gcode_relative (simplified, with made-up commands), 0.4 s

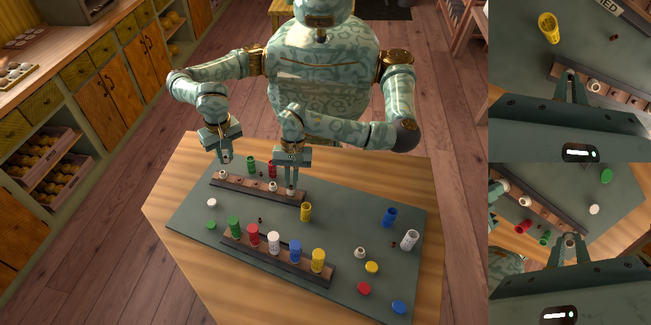R 553 -206 177, -1 0 -100, 72 -69 0, 20. L 532 -15 75, 34 4 -94, 11 -99 0, 10. Base. Camera 1092 89 808, -62 -27 -74, -29 95 -11

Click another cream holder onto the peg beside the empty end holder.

T1 G91 G1 X0.0 Y0.0 Z0.0 A0.0 B0.0 C0.0 S15.1
T2 G91 G1 X0.8 Y-0.1 Z2.3 A0.0 B0.0 C0.0 S7.9
